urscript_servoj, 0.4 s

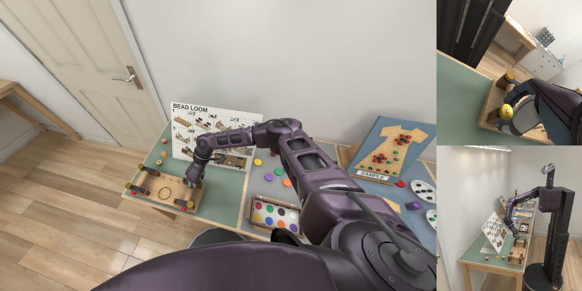R joints 68 18 -106 83 111 -56 -85, 367 40 87, 0 -1 -100, -74 68 -1, 30, tips 13 18 104, 20 60 106, 5 61 105, -8 34 55, -18 33 49. Torso joints 787. Base. Head -8 55. Camera 123 -13 698, 57 -8 -82, -14 -99 0
servoj([1.1944, 0.3091, -1.8505, 1.4495, 1.9380, -0.9852, -1.4867])
rq_move(160)
set_thumb([0.013, 0.018, 0.104])
set_index([0.020, 0.060, 0.106])
set_middle([0.005, 0.061, 0.105])
set_ring([-0.008, 0.034, 0.055])
set_little([-0.018, 0.033, 0.049])
set_torso([0.787])
set_base([0.000, 0.000, 0.0000])
set_head([-0.1406, 0.9594])

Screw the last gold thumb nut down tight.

servoj([1.1903, 0.2243, -1.8341, 1.3393, 1.9602, -1.1743, -1.7225])
rq_move(161)
set_thumb([0.014, 0.019, 0.104])
set_index([0.020, 0.061, 0.105])
set_little([-0.017, 0.033, 0.049])
set_base([0.000, 0.000, 0.0001])
set_head([-0.1432, 0.9576])
